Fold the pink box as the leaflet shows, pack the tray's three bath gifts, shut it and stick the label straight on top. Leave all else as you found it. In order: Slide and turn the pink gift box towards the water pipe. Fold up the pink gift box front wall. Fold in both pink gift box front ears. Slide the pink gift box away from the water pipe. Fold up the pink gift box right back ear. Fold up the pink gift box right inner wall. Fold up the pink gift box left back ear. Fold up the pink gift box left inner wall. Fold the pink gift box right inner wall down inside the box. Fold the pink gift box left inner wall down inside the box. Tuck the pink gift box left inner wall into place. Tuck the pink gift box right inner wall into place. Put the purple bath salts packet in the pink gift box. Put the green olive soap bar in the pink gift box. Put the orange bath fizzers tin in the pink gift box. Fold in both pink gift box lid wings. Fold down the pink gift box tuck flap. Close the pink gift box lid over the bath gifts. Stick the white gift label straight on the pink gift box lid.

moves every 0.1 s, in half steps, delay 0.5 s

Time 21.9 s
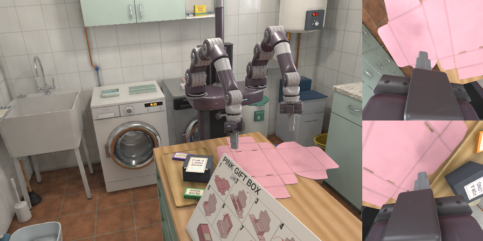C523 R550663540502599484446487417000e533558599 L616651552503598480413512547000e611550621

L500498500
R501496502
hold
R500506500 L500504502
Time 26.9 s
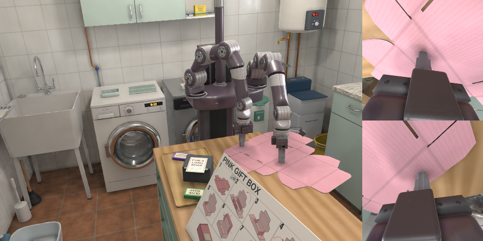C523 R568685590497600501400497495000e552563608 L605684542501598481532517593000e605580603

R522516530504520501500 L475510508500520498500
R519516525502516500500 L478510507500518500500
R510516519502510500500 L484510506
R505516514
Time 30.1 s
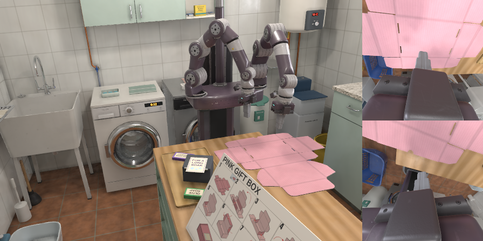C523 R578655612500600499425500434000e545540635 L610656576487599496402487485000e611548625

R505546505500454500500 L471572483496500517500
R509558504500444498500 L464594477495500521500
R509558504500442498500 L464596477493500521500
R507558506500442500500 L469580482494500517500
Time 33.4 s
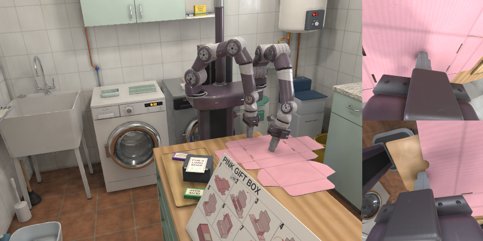C523 R583686613500600501523501403000e564562623 L601684570468594491408466478000e615571610

R506470483
R507468481
R508468477
R508474477
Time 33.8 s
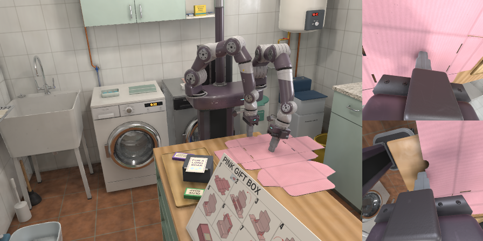C523 R583684612499600501523501403000e563560624 L601684570468594491408466478000e615571610

R507484481
R505492487
hold
hold
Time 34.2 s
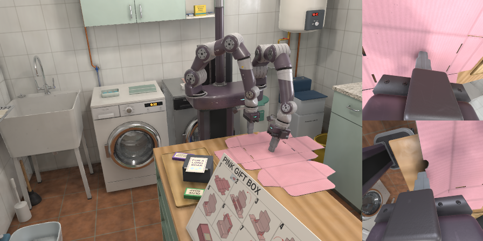C523 R583678611499600501523502403000e560557624 L601684570468594491408466478000e615571610

R483508510
R459520525
R440544520
R440558502
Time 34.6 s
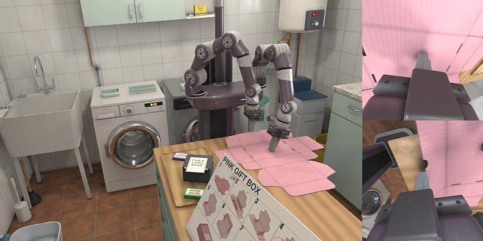C523 R583675609499600502523502403000e559555624 L601684570468594490408466478000e615571610

R463542485
R489508477
R504476476
R506458475
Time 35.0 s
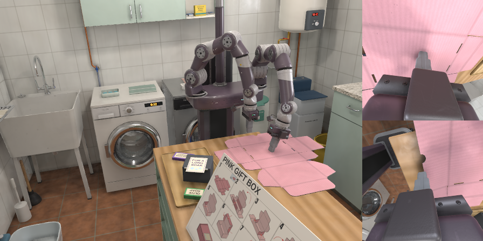C523 R580677611500600501523501403000e558555625 L601684570468594491409466478000e615571610

R508450465
R510452457
R512460449
R514470444
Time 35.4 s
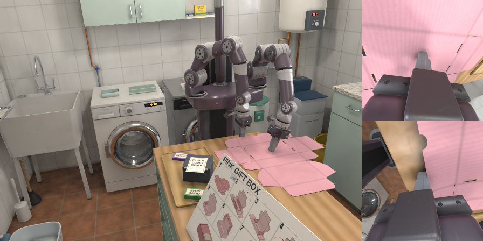C523 R572685610500600501523501403000e558560620 L601684570468594491408466478000e615571610

R515480438
R516490436
R515502438
R515512440
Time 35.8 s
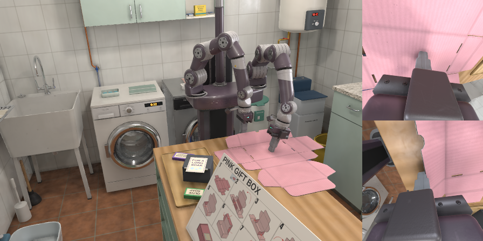C523 R573676604500600501523501403000e553554620 L601684570468594490409466478000e615571610

R513520448
R508524459
R504516474
hold
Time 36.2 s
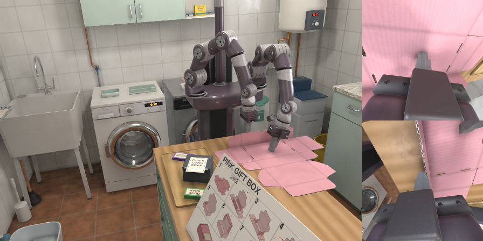C523 R576671593500600501523501403000e551553617 L601684570468594490409466478000e615571610

hold
hold
hold
hold
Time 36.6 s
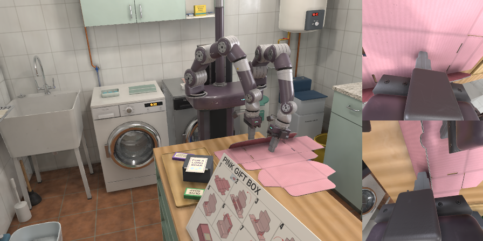C523 R579674582500600501523501403000e553559610 L601684570468594491409466478000e615571610

R493478529
R483458560498506500510
R476446564498530500509
R475444545500558500512 L494516507
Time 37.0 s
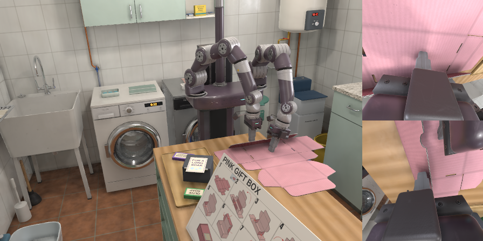C523 R579675582500600501523501403000e553560610 L601684570467594490409466478000e615571610

R475460527502582500500 L497506505
R474478514502598500507 L499490504
R474488506502604500500 L499472504
R476490505500604500503 L499452504500502500528
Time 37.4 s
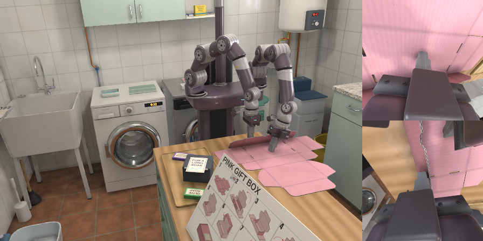C523 R578672585500600501523501403000e551555614 L601685570467594491409466478000e615571610

R474492504500604500500 L499428504
R475494502500604500505 L502412507502496500524
R473496500502604500500 L521414524507468496500
R474498498500604498507 L542430549513440491507
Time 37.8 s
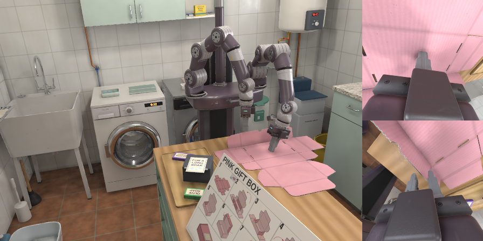C523 R572663593500600500468500405027e546547621 L601684570467594492408466478000e615570610

R474500496500602500500 L560458568517416488500
R474502496500602500507 L569484581522404487507
R475504492500604500500 L572498583524398487500
R474506490500604500500 L572502585524398487500
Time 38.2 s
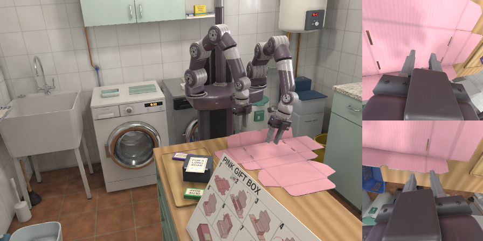C523 R567662594500600500412500453035e542545622 L601670570467594492409466477036e614560616

R474508490500604500500 L571502587524396485500
R473514491500600500500 L570508585522400485500
R477534494500588500500 L555534569518420486500
R483554496500570500500 L537564550513444491500
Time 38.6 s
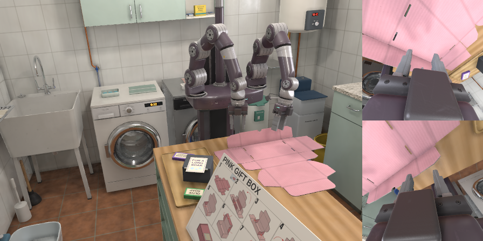C523 R562662592500600500403500526049e539544621 L612661583480597488433477430050e616547628

R491562496498540500500 L520572528508470494500
R496556499 L508562510
R498534501 L501536502
L497512503500500500500
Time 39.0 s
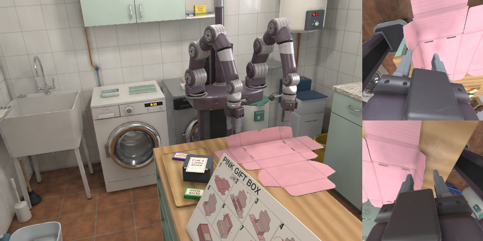C523 R557664590500600500447500585049e537545619 L627661600495600495497495400050e619543634

hold
L499498504
hold
R500500498500500500460 L500500500500500500460
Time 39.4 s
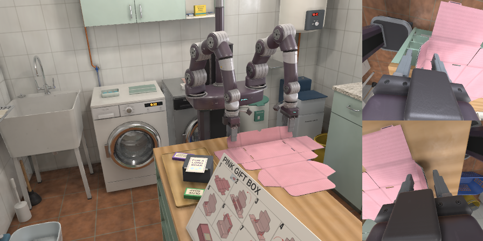C523 R555675589500600500477500597049e540553611 L633675606500600500523500403050e624551627

R498500489500498500460 L497498495500498500460
R496498483500496500468 L496498491500498500460
R498500483 L497498487500498500482
R502502484 L500500484
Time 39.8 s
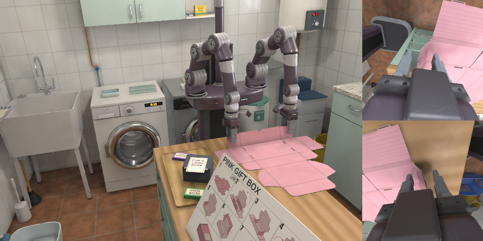C523 R554677589500600499477501597049e541554611 L632676607500600500523500403050e625552626

R503502488 L501500488
R502502492500498500500 L500498492500504500500
R501502494500478500500 L499498494500522500500
R506502493500458500500 L499498494500544500500
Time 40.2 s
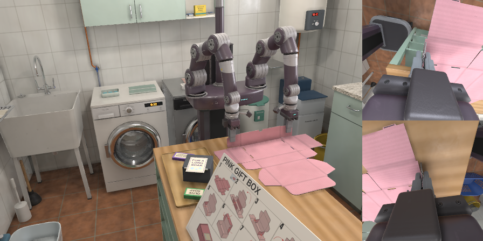C523 R554677587500600499476501597006e540554610 L632676606500600501524501403008e625552625

R510500494500438500500 L498498491500562500500
R515500496500426500500 L495496488498574500500
R521500497500416500500 L489496485498584500500
R527498500498410500500 L481496485500592500500
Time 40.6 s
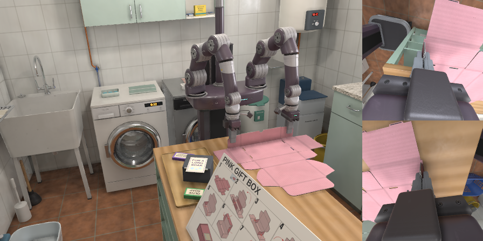C523 R555677584500600500474500597006e540555609 L633676603500600501523501403006e625553624

R532498506498404500500 L474498490500596500500
R536498511500402500500 L466498494500598502500
R540500520500400500500 L461498499501600502500
R541500526500400500500 L458498504501600502500
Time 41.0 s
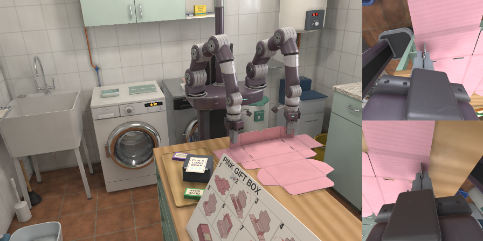C523 R557677583500600500439500579006e541556608 L633676601500600500483500402006e624553624

R540500532500404500500 L456500510500598502500
R536502538500408500500 L455500516500594502500
R531502542500414500500 L458498521498586501500
R526504543502422500500 L461498524498578501500
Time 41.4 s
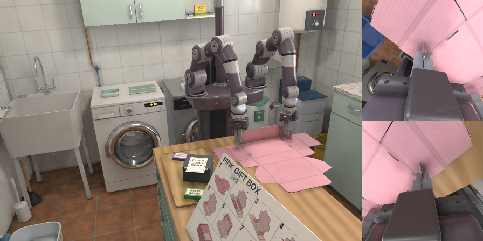C523 R563676583500600500403500523006e545556609 L628676598501600500424500435006e621553623

R521504542502432500500 L466498523498568501500
R516506537502446500500 L472498520500556502500
R509506523502470500500 L481496512500532500500
R505506512502490500500
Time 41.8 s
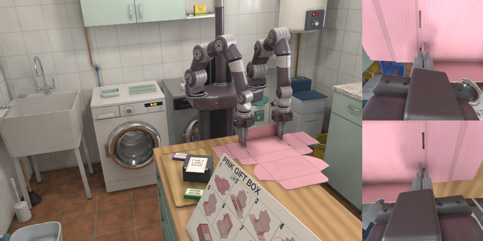C523 R570676589500600499411499454006e549556613 L620676600500600500400500501007e616553622

R503506505500500500500 L494496501
hold
hold
R490504489498546500500e506506501 L510494494496456501500e509496496
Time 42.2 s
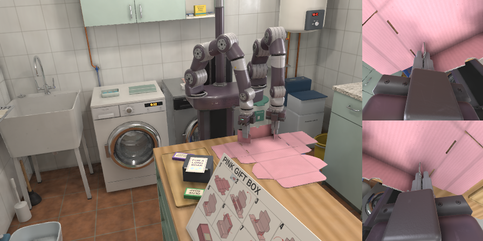C523 R574676596500600500445500416006e552556617 L614677604500600500414500550007e612552623

R479504478497588497510e492500484 L527494490494412501510e511496498
R468502480493608494500 L537492492490392500500
R461498484489606493519 L539492501487394501522
R461492493489594493500 L535492510487406503500
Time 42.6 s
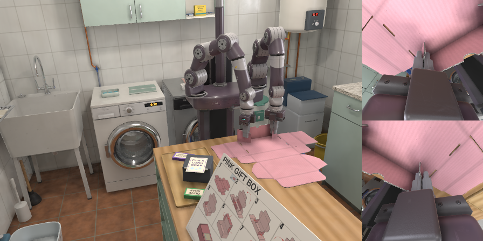C523 R575676597500600500450500413006e553556617 L614677605501600500417500555007e611552623

R465488500492580492500 L529488515489422503500
R479466503495548495500 L517468514494454501500e503478540
R491442504499518498495 L504444509498486500504
R490428498502500500500 L493430502498510501500
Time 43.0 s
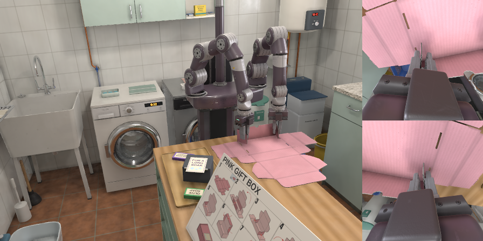C523 R571677594502600497415500447016e551555615 L619676603501600497400501509017e615551624

R484428480503492503477 L485432492493526502511
R473454442507482504500 L477454476491544504500
R463482407511474505500 L470480464488558505510
R458506387511472505497 L467496457486566507500
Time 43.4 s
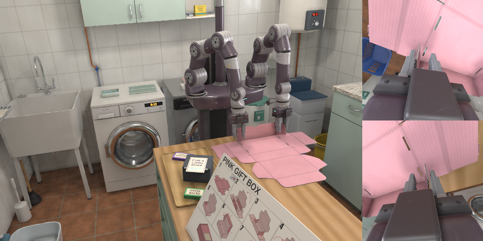C523 R565674592503599490400503500036e545552619 L625673605503599490411498455036e618548630

R462520386509474504489 L465500457484566506511
R475538399505482503500 L467500459484566506500
R487552417 L466500463484566506510
R497552436 L468500463482568508500
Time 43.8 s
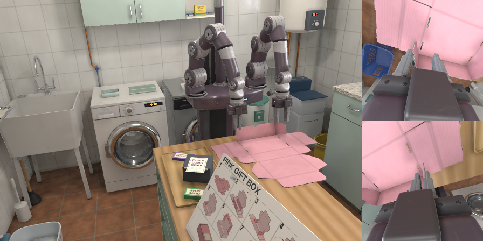C523 R561660587503600492400502495011e538544622 L622660604499599485405495470051e615540640

R500540451 L466500463482568508503
R500522473 L468500463484566506500
R500508492 L467500465484566506500
L467502465484566506500
